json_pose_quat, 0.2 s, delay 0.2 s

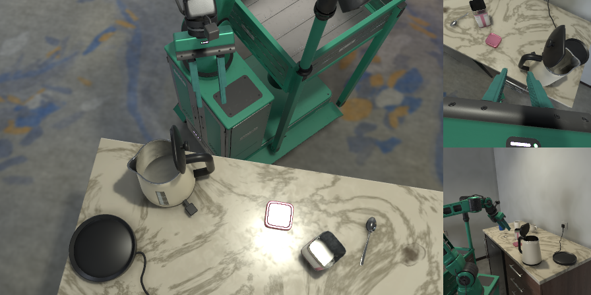R 444 242 285, 25 52 -82, 90 -44 0, 46. Camera 685 613 1190, -20 -27 -94, -81 58 0
{"arm": {"position": [0.444, 0.242, 0.285], "rotation": [0.160, -0.807, -0.507, -0.256], "gripper": 0.046}}

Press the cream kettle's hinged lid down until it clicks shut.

{"arm": {"position": [0.478, 0.297, 0.284], "rotation": [0.159, -0.811, -0.502, -0.256]}}
